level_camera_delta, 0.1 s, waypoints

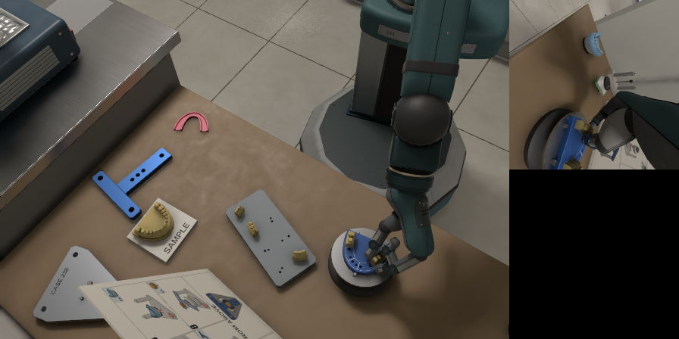R 129 723 262, -55 81 -19, 46 11 -88, 2, tips 15 34 125, 16 58 126, 6 44 67. Camera 797, -8 85 52, 100 9 0

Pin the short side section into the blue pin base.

R500500500500500500507t500494500i499506500m500500501
